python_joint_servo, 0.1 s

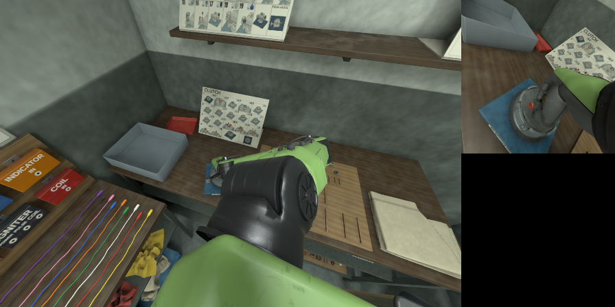R joints -40 54 123 -66 87, 299 -408 93, 2 -2 -100, 71 -71 3, 0, tips 19 36 106, 19 56 109, 7 45 63, -10 42 56. Torso joints 869. Base. Head -66 52. Camera 80 -69 767, 25 -56 -79, -91 -41 0
arm.servo_j([-0.691, 0.944, 2.142, -1.147, 1.520])
arm.gripper.move(0.000)
arm.move_thumb(0.019, 0.036, 0.106)
arm.move_index(0.019, 0.056, 0.109)
arm.move_middle(0.007, 0.045, 0.063)
arm.move_ring(-0.010, 0.042, 0.056)
torso.move(0.869)
base.move(0.000, 0.000, 0.000)
head.move(-1.153, 0.909)

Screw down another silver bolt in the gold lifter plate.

arm.servo_j([-0.691, 0.944, 2.142, -1.147, 1.521])
arm.gripper.move(0.001)
arm.move_thumb(0.019, 0.039, 0.104)
arm.move_index(0.020, 0.051, 0.106)
arm.move_ring(-0.010, 0.041, 0.057)
